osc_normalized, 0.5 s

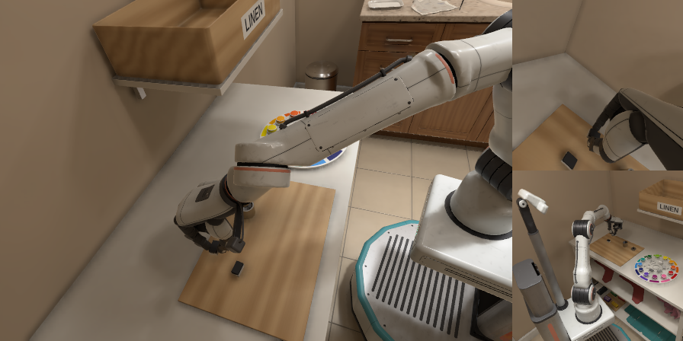R 587 479 871, 0 2 -100, 96 27 1, 4, tips 21 47 176, 22 82 178, 9 62 95, -14 58 84, -30 58 76. Camera 282 663 1438, 43 -54 -72, -85 -52 -11

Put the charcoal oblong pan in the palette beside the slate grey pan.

[-0.037, -0.643, 0.106, 0.073, 0.050, -0.416, 1.00, 0.000, 0.000, 0.000, 0.000, 0.000, 0.000, 0.001, 0.007, -0.024, -0.003, 0.008, -0.015, -0.004, 0.006, -0.016]
